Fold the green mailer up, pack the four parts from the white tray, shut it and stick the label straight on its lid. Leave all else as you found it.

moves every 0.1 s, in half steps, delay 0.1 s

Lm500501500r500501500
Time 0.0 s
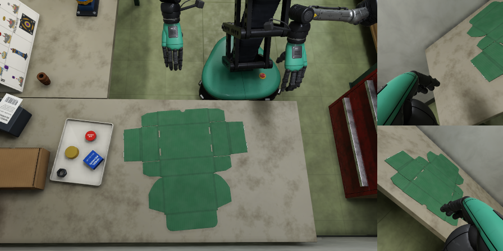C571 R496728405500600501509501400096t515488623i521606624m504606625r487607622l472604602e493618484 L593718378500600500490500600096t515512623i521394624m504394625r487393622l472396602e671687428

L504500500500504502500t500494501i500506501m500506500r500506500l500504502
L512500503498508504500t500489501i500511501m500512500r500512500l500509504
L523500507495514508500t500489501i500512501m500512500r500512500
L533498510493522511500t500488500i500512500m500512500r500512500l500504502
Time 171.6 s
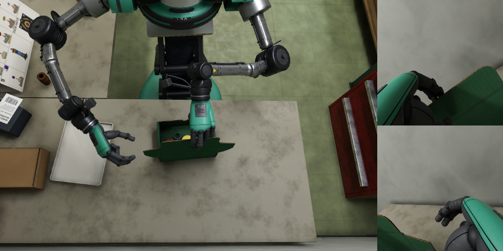C571 R459719306582557502505496400049t515515625i524578625m506579626r490540566l479539560e382703406 L513710311502592462495538592025t515474624i523434626m506434625r490460566l478461559e582709386

Lt500497500i500505500m500505500
Lt500497500i500506500m500505500
Lt500497500i500506500m500505500
Lt499497500i500506500m500505500
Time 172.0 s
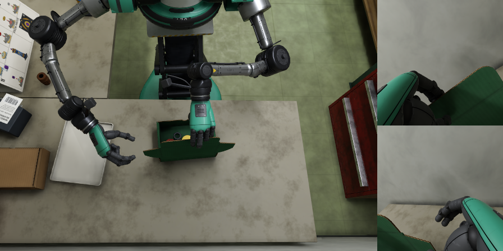C571 R459719306582557502505496400049t515515625i524578625m506579626r490540566l479539560e382703406 L513710311502592462495538592016t516470624i523440626m506440625r490460566l478461559e582709386

Lt499496500i500506500m500505500
Lt500496500i500506499m500505500
Lt500496500m500505500
Lt500496501m500504500
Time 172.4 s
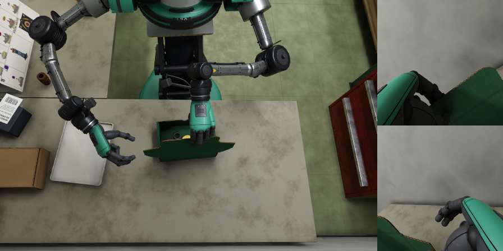C571 R459719306582557502505496400049t515515625i524578625m506579626r490540566l479539560e382703406 L513710311502592462495538592005t515466624i524447626m506446625r490460566l478461559e582709386

Lt500498500i500501500
Lt501488496i498506498m499505497r500500499l501500499
Lt503476489i497513494m499511493r500500497l501500497
Lt504468483i495517491m498515490
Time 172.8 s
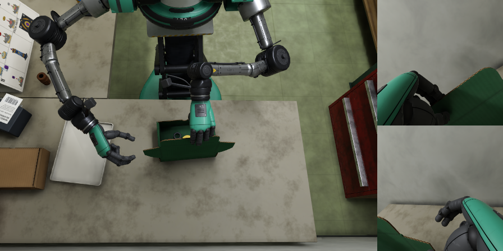C571 R459719306582557502505496400049t515515625i524578625m506579626r490540566l479539560e382703406 L513710311502592462495538592001t515464625i524448626m506449626r490460566l478461559e582709386

L500500502496500500500t504469484r500500497
L500502504492500499500t504469484i494517492m497515491r500500497l501499498
L499504506486502498500l501499498
L499510508478502500500r500500497l500499498
